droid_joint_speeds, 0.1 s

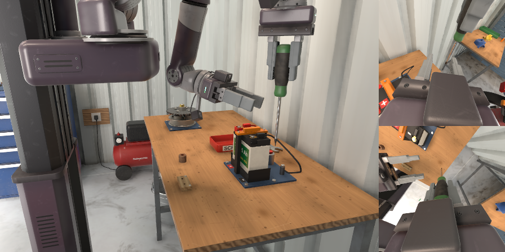R joints 11 4 37 106 0 33 -57, 377 -250 328, 1 0 -100, 72 -70 0, 30. L joints -51 53 34 109 1 -92 5, 356 -174 252, 62 -75 -24, -76 -65 8, 44. Torso joints 881. Base. Camera 63 -733 395, 23 92 -31, 97 -24 -1

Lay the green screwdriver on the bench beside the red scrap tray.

[0.00, 0.00, 0.00, 0.00, 0.00, 0.00, 0.00, 1.00, -0.14, 0.37, 0.11, -0.46, -0.01, -0.67, -0.24, 0.53, 0.000, 0.000, 0.000, 0.00]
